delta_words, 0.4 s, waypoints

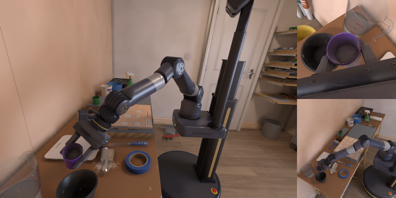R -221 335 344, -58 71 -41, -81 -41 42, 54. Base. Camera 484, 2 34 94, 100 -7 0

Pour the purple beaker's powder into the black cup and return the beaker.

R left 4 down 8 away 2 tipaway 22 ccw 6 tipleft 14 close 5 B500500500
